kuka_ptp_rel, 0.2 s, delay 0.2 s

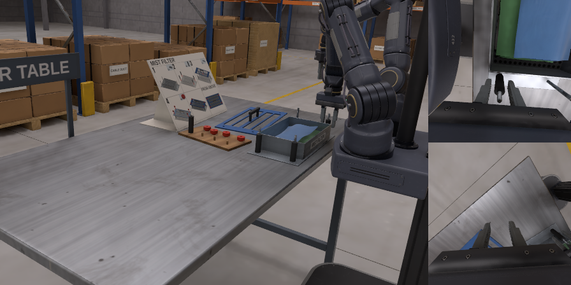R joints 17 10 -7 98 -19 65 -72, 389 -414 192, 0 0 -100, -82 57 0, 38. L joints -51 55 11 100 -28 46 -8, 270 -159 54, 0 0 -100, 100 0 0, 34. Torso joints 540. Base. Camera -144 1409 491, 49 -81 -33, -85 -53 5

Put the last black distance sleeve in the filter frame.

L: PTP_REL {A1 0.02, A2 -1.84, A3 0.78, A4 -0.37, A5 0.82, A6 2.25, A7 -0.48}
